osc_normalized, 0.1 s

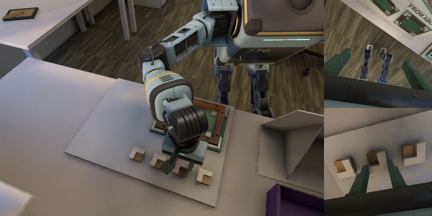R 616 -404 40, 0 0 -100, -34 -94 0, 39. L 427 67 256, 0 0 -100, 0 -100 0, 110. Base. Camera 887 -452 628, -64 -2 -77, -1 100 -2

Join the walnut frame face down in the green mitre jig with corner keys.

[-0.012, 0.015, 0.079, 0.000, -0.001, 0.097, 0.47, 0.000, 0.000, 0.000, 0.000, 0.000, 0.000, -1.00, 0.000, 0.000, 0.000]
